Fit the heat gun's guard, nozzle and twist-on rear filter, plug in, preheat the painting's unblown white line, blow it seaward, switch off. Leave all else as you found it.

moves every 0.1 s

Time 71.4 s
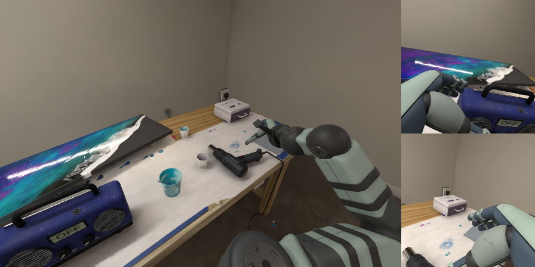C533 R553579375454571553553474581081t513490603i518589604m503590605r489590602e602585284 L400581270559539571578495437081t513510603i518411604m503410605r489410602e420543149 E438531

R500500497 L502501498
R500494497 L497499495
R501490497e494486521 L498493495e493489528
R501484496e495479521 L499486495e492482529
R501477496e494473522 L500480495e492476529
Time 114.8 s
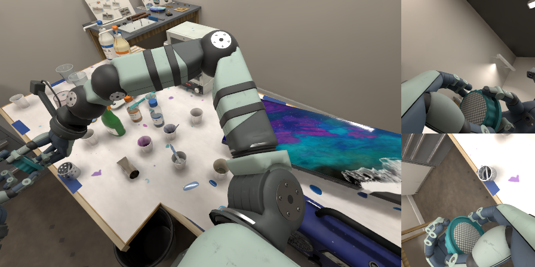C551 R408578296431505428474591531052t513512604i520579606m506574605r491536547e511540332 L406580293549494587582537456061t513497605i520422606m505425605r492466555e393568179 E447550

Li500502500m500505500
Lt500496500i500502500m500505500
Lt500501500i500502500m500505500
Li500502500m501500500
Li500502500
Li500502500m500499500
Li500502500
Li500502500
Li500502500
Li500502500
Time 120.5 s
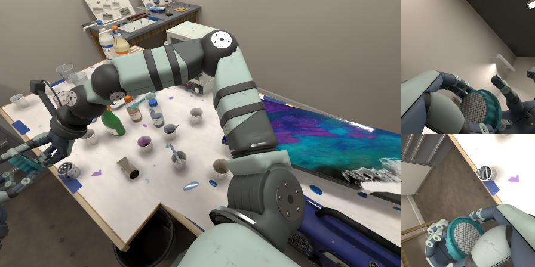C551 R408578297431505428474591531081t513492604i520588605m505588605r491534555e511540332 L406580293549494587582537456049t513493604i520433605m505431605r491464547e393568179 E447550

R514499513
R526498526 L500501498
R532498533
R530499530
R518500516
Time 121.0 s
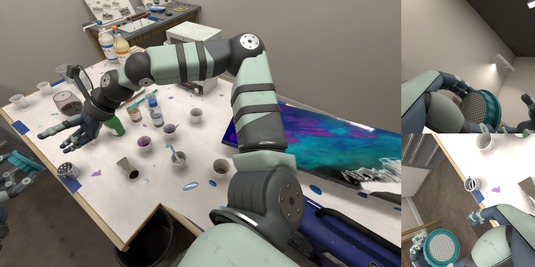C551 R421577310430504428474591531081t513492604i520587605m505588605r491534555e525542336 L406580293549494587582537456049t513493604i520433605m505431605r491464547e392568179 E447550

R504500503
hold
hold
hold
hold
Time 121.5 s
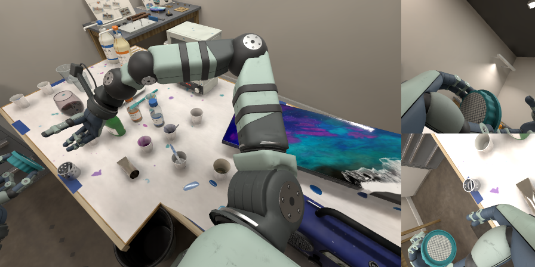C551 R421577311431505428474591531081t513492604i520587605m505588605r491534555e527542336 L406580293549494587582537456049t513493604i520433605m505431605r491464547e393568179 E447550

R501500499
R500500499
hold
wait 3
Rr500499502
Rt500499500i499501500r500498513
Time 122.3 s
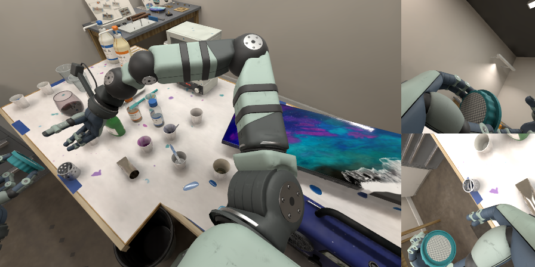C551 R422577311431505428474591531081t513492604i520587605m505588605r492533556e528542336 L406580293549494587582537456049t513493604i520433605m505431605r491464547e392568179 E447550

Rt500498500i498502499m499501500r499510535
Rr498542545
Rr498556533
Rm499501500r499546512
Rr500520499
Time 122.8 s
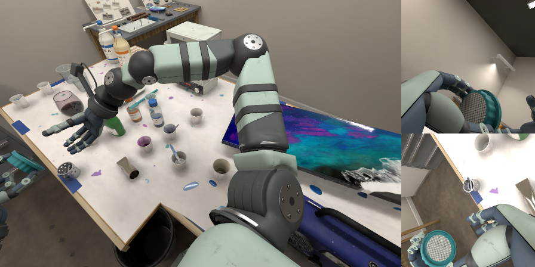C551 R422577311431505428474591531081t513490603i518586605m504589605r489585603e528542336 L406580293549494587582537456049t513493604i520433605m505431605r491464547e392568179 E447550

Rr500508498
R501500499502499500500 L500502498500501501500
R505500501506495502500 L503505498499504505500
R509500503511490504500 L506508498498507509500
R510500504514487505500 L507510498497508512500
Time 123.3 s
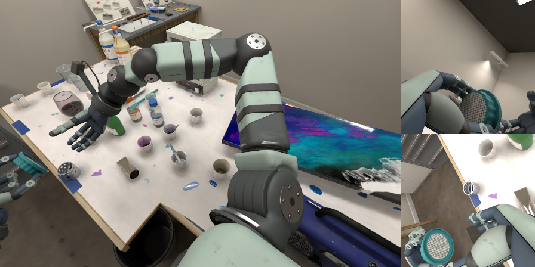C551 R425577312437510423467587538081t513490603i518586605m503589605r489590602e529542336 L408582293555500583575543450049t513493604i520433605m505431605r491464547e392567179 E447550

R511500503514486505500 L508511497496509513500
R511500503514487505500 L508510497496509512500
R511500503514487505500 L508510498497508512500
R511500504514487505500 L508510498497508512500
R511500505514486505500 L508511498496509512500
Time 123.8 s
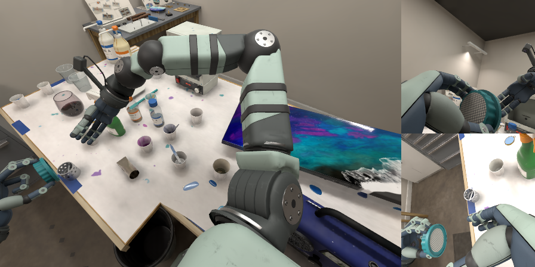C551 R431577315455526414449572548081t513490603i518586605m503589605r489590602e533540335 L413587293565518574556554437049t513493604i520433605m505431605r491464547e393564180 E447550

R511501506514487505500 L507510498496509512500
R511501506514487505500 L508510498497509512500
R511501506513487505500 L508510498497508512500
R511501507513487505500 L508510498497508512500
R511502507514487505500 L508510498496508512500
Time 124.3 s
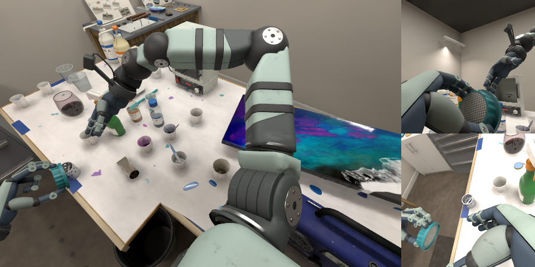C551 R438578318471541414433556549081t513490603i518586605m503589605r489590602e536538334 L417592292569535563535559428049t513493604i520433605m505431605r491464547e393560183 E447550

R511502508514487505500 L509510499496509512500
R510501508514487505500 L509509498496509512500
R510502509514486505500 L509510498496509512500
R510502509514487505500 L508510498497508512500
R510502510514487505500 L508511498497508511500
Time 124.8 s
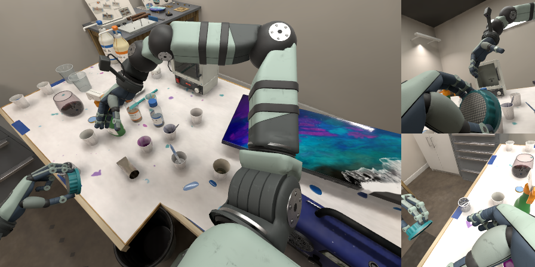C551 R445580325487562423416535542081t513490603i518586605m503589605r489590602e538536332 L422598292568556548508559420049t513493604i520433605m505431605r491464547e395554188 E447550

R510502510514487505500 L509510498497508512500
R510501510513487505500e510505502 L509510498496509512500
R510501511514487505500e509505502 L509510498496509512500
R509501512514487505500 L509510499497508512500
R509501512514487505500 L509510498497508512500
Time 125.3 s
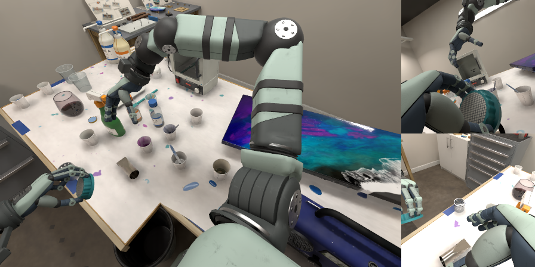C551 R450581331496577436406519529081t513490603i518586605m503589605r489590602e540534331 L426603292561571535486554417049t513493604i520433605m505431605r491464547e397548194 E447550

R508501512514486505500 L510510497496509512500
R508501512514486505500 L510510497496509512500
R508501513514487504500 L509511498496508512500
R507500513513487504500 L509511498497508512500
R507500513513487505500 L510511498497509512500
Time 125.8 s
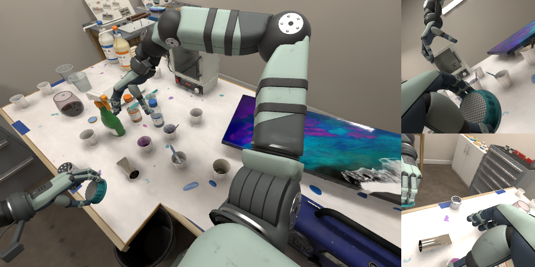C551 R455582341502591459400505506081t513490603i518586605m503589605r489590602e541531328 L432609291547585521461542418049t513493604i520433605m505431605r491464547e402541202 E447550

R507500514514487505500 L510511497496509512500
R507500514514487505500 L509510498496508513500t500473496i498514498m501514498
R506499514514487505500 L510510498497508513500
R505499514514487505500 L509511497497508512500
R505498514514487505500 L509511497496509512500
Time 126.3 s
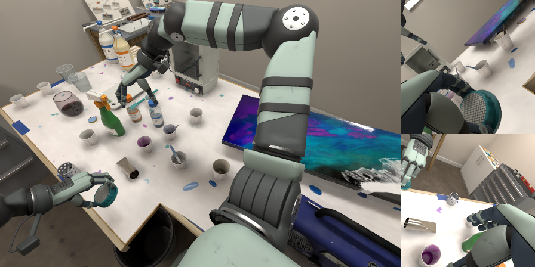C551 R458582350499599484402496483081t513490603i518586605m503589605r489590602e542528326 L436615291530595509441526423049t512494605i520433605m506431606r491464547e409533210 E447550

R504498514513486505500 L509512497496509512500
R504498514513486505500 L510512497497509512500
R504498514513487505500 L510513497497508512500t503472496
R504497514514487505500 L510514497497508512500
R503496514514487505500 L509518497497508512500
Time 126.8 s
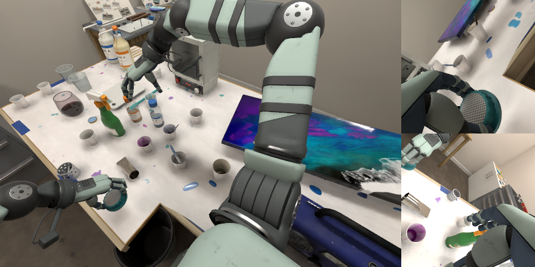C551 R461580360491599507409495458081t513490603i518586605m503589605r489590602e542526324 L442621290510600500426507433049t512494605i520433605m506432606r491464547e419528219 E447550

R502495514513487505500 L507524497497507510500
R502496514513487505500 L504528497498505507500
R502496514514487506500 L502528498
R501495513514487506500 L500524498
R502495513513487505500 L499519498
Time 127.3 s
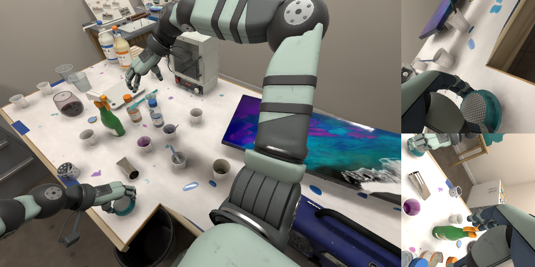C551 R462578369477593528422500437081t513490603i518586605m503589605r489590602e542524323 L443634290502600497422500437049t512494605i520433605m506432606r491464547e423532228 E447550

R502496511511489504500 L499515497
R501497505507493503500 L499509497
R500499500
hold
Lt503472495m499513496
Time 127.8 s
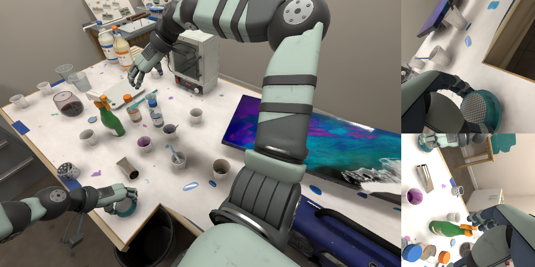C551 R462577372472590533428503431081t513490603i518586605m503589605r489590602e542524322 L443637290502600498423500437049t512494605i520433605m506432606r491464547e423535230 E447550

hold
L499504498
L499506498499500501500
L499507497
L499507497
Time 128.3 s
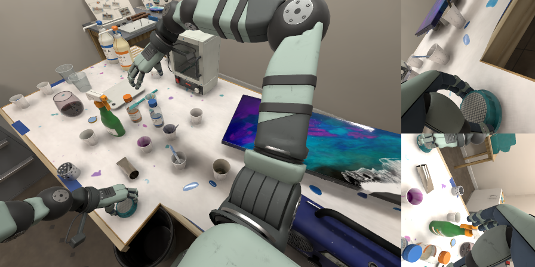C551 R462577372472590533428503431081t513490603i518586605m503589605r489590602e542524322 L443639290501600497423498437049t514494605i519433605m505432605r491464547e423536230 E447550

L499507497
L498507497
L498506497
L499507497
R501501497 L500500498
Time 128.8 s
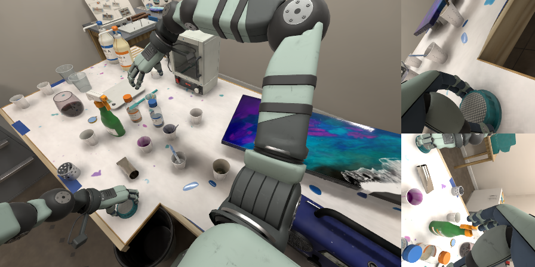C551 R462577372472590533428503431081t513490603i518586605m503589605r489590602e542524323 L443640290501600497423499437049t514494605i519433605m505432605r491464547e422538232 E447550

hold
hold
Lt500472496i499513498
hold
hold
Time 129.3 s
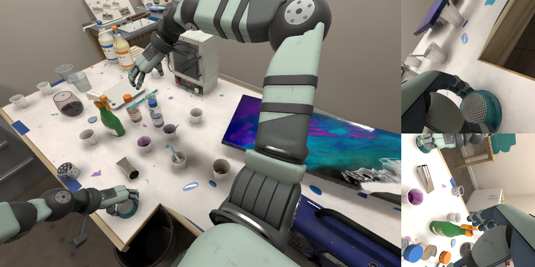C551 R463577372472590533428503431081t513490603i518586605m503589605r489590602e543524322 L443640290501600497423498437049t513494605i519433605m505432605r491464547e423537231 E447550

L498500497t500486499i499507499m500506499
Lt501500500i499500500m500501500
L498501498t501500500i500499500m500499500
Lt501500500i500499500
Lt501500500i500499500m500499500
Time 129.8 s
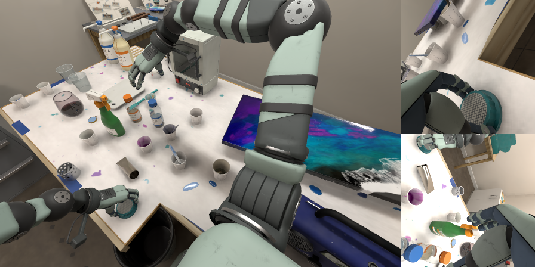C551 R463577372472590533428503431081t513490603i518586605m503589605r489590602e543524322 L443640290501600497423499437053t514496604i519432605m505430605r491464547e422537231 E447550

Lt500501500i500499500m500499500
Lt500504500i500495500m500495500
Lt499507500i500490500m500491500r500501504
Lt499509500i500488500m500489500r501502505
Lt499509499i500489500m500488500r501502506
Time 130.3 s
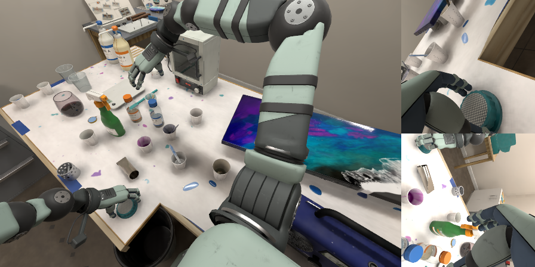C551 R463577372472590533428503431081t513490603i518586605m503589605r489590602e543524322 L443640290501600497423499437069t513503605i519422606m505422605r491465550e422537231 E447550

Lt499506499i501491499m500491500r500501504
Lm500494500r500500503
Lt500501500
hold
Lr500500501
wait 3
L499480497
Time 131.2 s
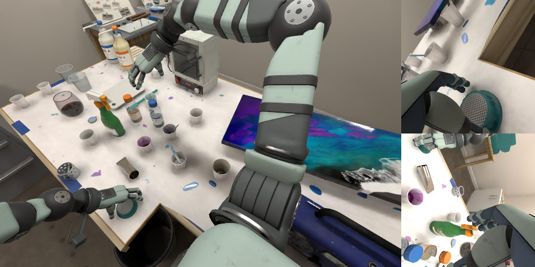C551 R463577372472590533428503431081t513490603i518586605m503589605r489590602e543524322 L443640290501600497423499437081t513509604i520413605m505413605r492466556e422537231 E447550

L497460497500500501500
L489451496502498503500
L480456493504495504500
L471460492507492505500
L464463492508490506500
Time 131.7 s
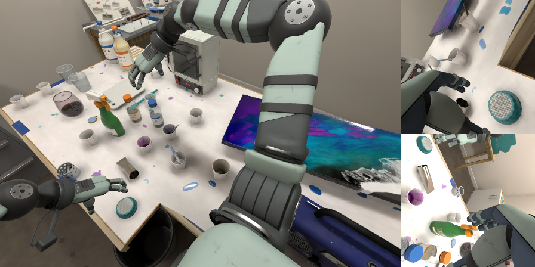C551 R463577372472590533428503431081t513490603i518586605m503589605r489590602e542524322 L438620289497600501426498433081t513509604i520413605m505413605r492466556e426522218 E447550

L462465492508490507500
L463466492508490507500
L464465492509490507500
L463465492509490507500
L463465492508490507500
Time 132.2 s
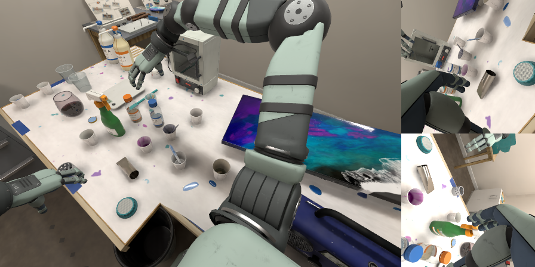C551 R463577372472590533428503431081t513490603i518586605m503589605r489590602e543524323 L417599286482597516441503419081t513509604i520413605m505413605r492466556e428512203 E447550

L462465492508490507500
L463466492509490507500
L463465492509490507500
L464465492508489507500
L466467493508490507500
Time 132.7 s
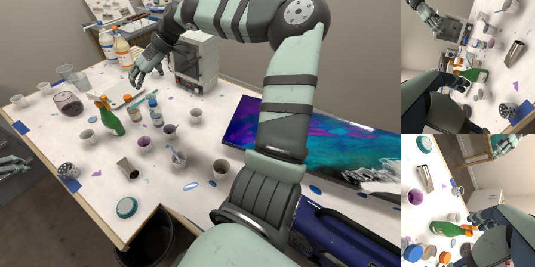C551 R463577372472590533428503431081t513490603i518586605m503589605r489590602e543524323 L398580284467591526456509411081t513509604i520413605m505413605r492466556e431508191 E447550

R499500497 L478480495505494504500
hold
L497500497
hold
L500500497500500501500
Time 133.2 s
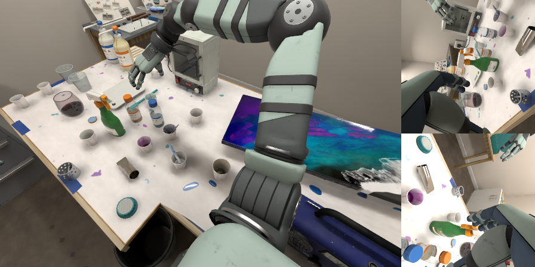C551 R463577372472590533428503431081t513490603i518586605m503589605r489590602e543524323 L392575283463589528461512409081t513509604i520413605m505413605r492466556e431508189 E447550

L500500497
B499500498
B498499493
B496498485
B493496476
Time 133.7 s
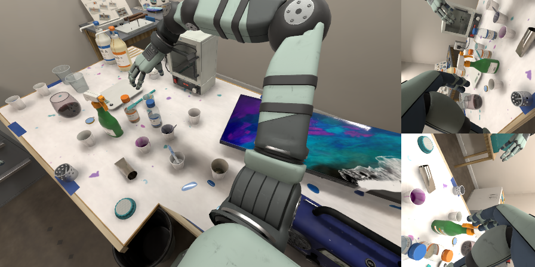C551 R463577372472590533428503431081t513490603i518586605m503589605r489590602e544524323 L393575283462588528461512409081t513509604i520413605m505413605r492466556e433508189 E447550

B490495467
B488494459
B486493452
B484492445
B481491438
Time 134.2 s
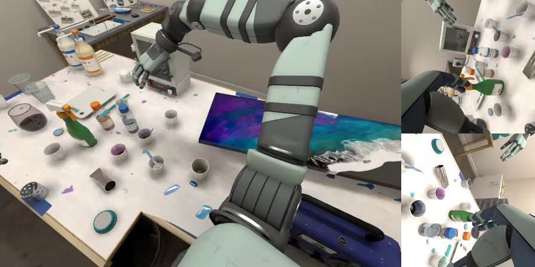C551 R468577372472590533428503431081t513490603i518586605m503589605r489590602e553524322 L398575283463588528461512409081t513509604i520413605m505413605r492466556e442506188 E447550

B478492428
R505499496 B474493421
B473493417
R501496491 L499500491 B472492414
B474490413
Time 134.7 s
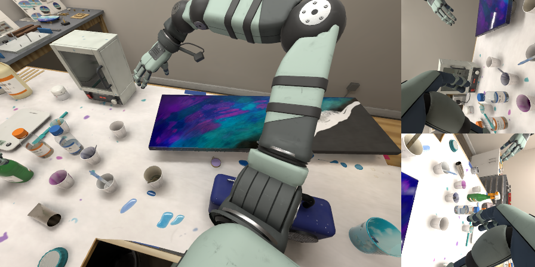C551 R468577371472590533428502431081t513490603i518586605m503589605r489590602e553523319 L399574282462588528460512409081t513509604i520413605m505413605r492466556e441505184 E447550

R497498492 B475488413
B477486414
L497502499 B478486412
B478486413
B477487415
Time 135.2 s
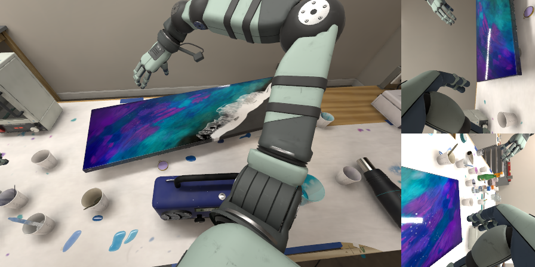C551 R469577371472590533428503431081t513490603i518586605m503589605r489590602e559524319 L398574282462588528460512409081t513509604i520413605m505413605r492466556e443505188 E447550

B476488416
B476489418
B476490422
B478491427
B480491433
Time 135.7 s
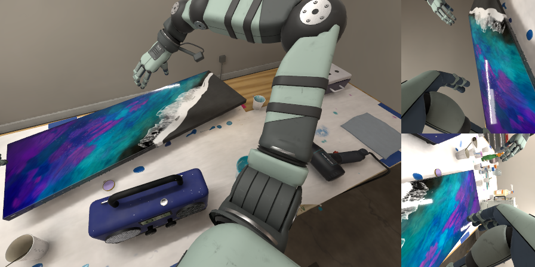C551 R468576371471590533428503431081t513490603i518586605m503589605r489590602e553523319 L398574282462588528460512409081t513509604i520413605m505413605r492466556e441505185 E447550

R497499495 B483491440
B485491446
B487492453
B489493460
B491495468
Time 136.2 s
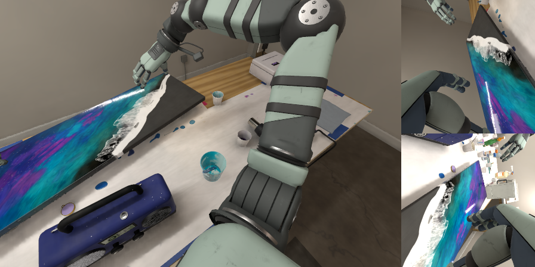C551 R468576371472590533428503431081t513490603i518586605m503589605r489590602e553524320 L398574282462588528460512409081t513509604i520413605m505413605r492466556e441505186 E447550

B493497476
B495498484
B497499492
hold
R507498498 B499500498
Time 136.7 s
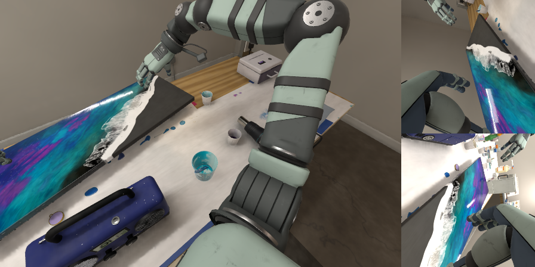C551 R472577371472590533428503431081t513490603i518586605m503589605r489590602e559524321 L402574282462588528460512409081t513509604i520413605m505413605r492466556e448504187 E447550

B499499496
B498499494
R503491496 B498499493
R504489497 L502499496 B497499491
R504486497502501503500 B497498490
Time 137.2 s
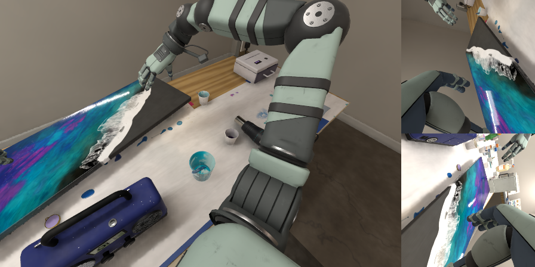C551 R473578371473591532428503431081t513490603i518586605m503589605r489590602e561525320 L402574282462588528460512409081t513509604i520413605m505413605r492466556e450504187 E447550

R505485497503501503500 B496498488
R506484497 B496498487
R506483498503500503500 B496498485
R505480498503500504500 B496498484
R506477498 B495498483
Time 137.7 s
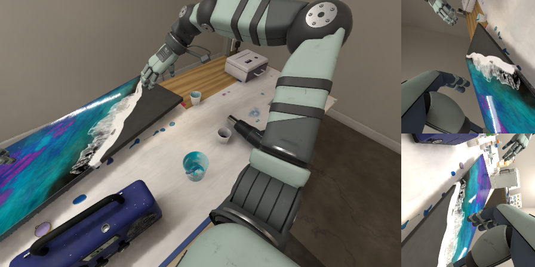C551 R475579372474591532428503431081t513490603i518586605m503589605r489590602e564525321 L405574283462588528461512409081t513509604i520413605m505413605r492466556e454503187 E447550

R507476497e473505514 B494497483
R508473497504500505500e473505514 B495497483
R508470497504500506500e472504512 L509501496499500499500 B495497482
R506470496e471501510 L509504495 B495497482
R503471495505500505500 L506506494 B495497482
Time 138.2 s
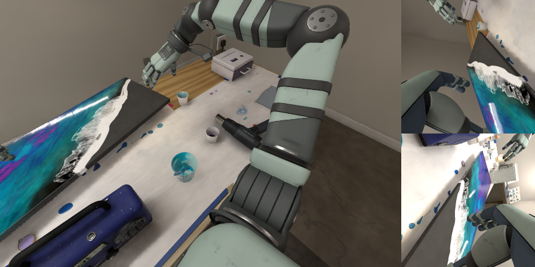C551 R476578373473591531428503430081t513490603i518586605m503589605r489590602e566527323 L406573283461588528461512409081t513509604i520413605m505413605r492466556e455503187 E447550

R504472495 L506505494499501498500 B496497483
R505473495 L505505495 B495497482
R505474495 L505505496 B495497483
R506474496 B495497483
L507504495 B496498484
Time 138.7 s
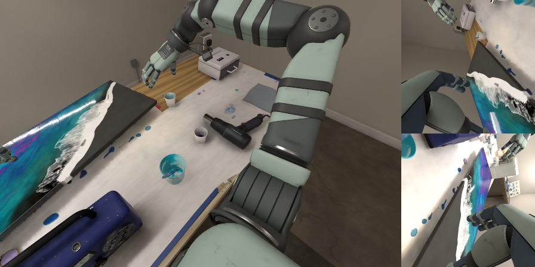C551 R476577373473591532428503430081t513490603i518586605m503589605r489590602e566527323 L406574283462588528461512409081t513509604i520413605m505413605r492466556e455503187 E447550

B496498485
R504474495 B496498486
B496498488
B497498489
B497498490
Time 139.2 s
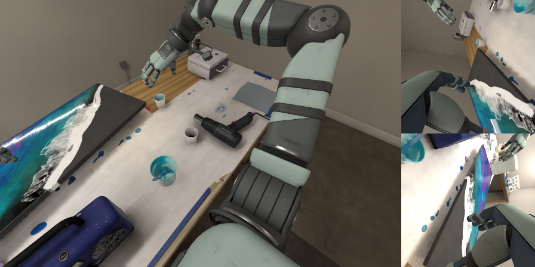C551 R476577373473591532428503430081t513490603i518586605m503589605r489590602e566527322 L406574283462588528461512409081t513509604i520413605m505413605r492466556e455503187 E447550

B497499492
B498499494
B499499495
hold
hold
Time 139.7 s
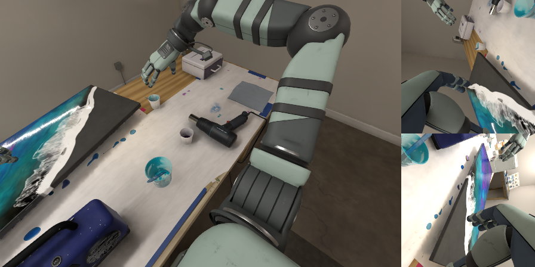C551 R476577372473591532428503430081t513490603i518586605m503589605r489590602e566527322 L406574283462588528461512409081t513509604i520413605m505413605r492466556e455503187 E447550

B500500499
hold
B499500498
B499500498
B499499497
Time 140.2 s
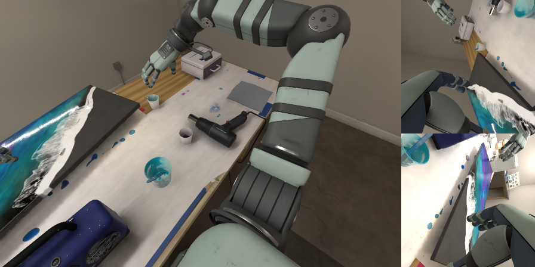C551 R476577373473591532428503430081t513490603i518586605m503589605r489590602e567527322 L406574283462588528461512409081t513509604i520413605m505413605r492466556e455503187 E447550

B499499496
B499499495
B498499495
B498499495
B498499494
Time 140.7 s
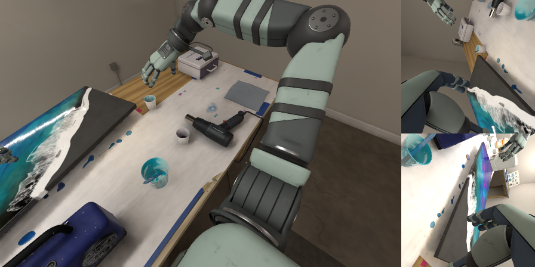C551 R476577372473591532428503430081t513490603i518586605m503589605r489590602e567527322 L406574283462588528461512409081t513509604i520413605m505413605r492466556e455503187 E447550

R506474495 B498499493
B498499493
B498499493
B498499492
B498499491
